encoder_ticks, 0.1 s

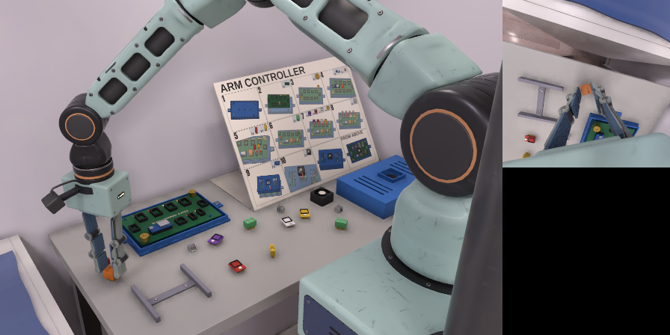R joints 1 63 38 88 -49 46 -64, 538 227 38, 1 0 -100, 86 51 1, 28. Torso joints 407. Base. Camera -210 448 598, 72 -52 -45, -59 -81 -1
2056,2764,2477,3045,1490,2576,1321,28,407,0,0,2048

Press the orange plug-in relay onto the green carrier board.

2053,2772,2472,3041,1487,2571,1323,28,407,0,0,2048
